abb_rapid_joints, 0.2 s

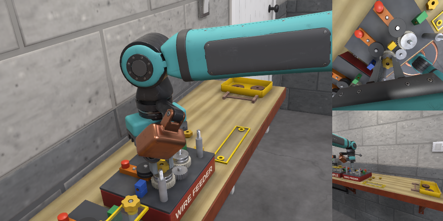R joints -7 -20 116 0 84 -136, 449 44 979, 0 0 -100, -60 -80 0, 26. Camera 177 509 1350, 43 -80 -42, -90 -43 -9
MoveAbsJ [-6.6,-20.0,115.9,-0.3,83.8,-136.3], vmax, fine, tool0;
g_MoveTo 25.8;

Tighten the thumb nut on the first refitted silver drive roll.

MoveAbsJ [-6.7,-19.9,115.8,-0.3,84.0,-103.8], vmax, fine, tool0;
g_MoveTo 0.2;
